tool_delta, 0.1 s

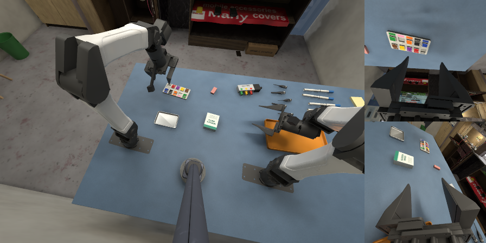R 315 516 299, -76 35 56, 26 -62 74, 75. L -98 518 495, 12 94 32, -94 0 35, 75. Camera 1426, 0 88 47, 100 0 0

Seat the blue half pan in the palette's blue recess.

R500500500 L502500499500500500500
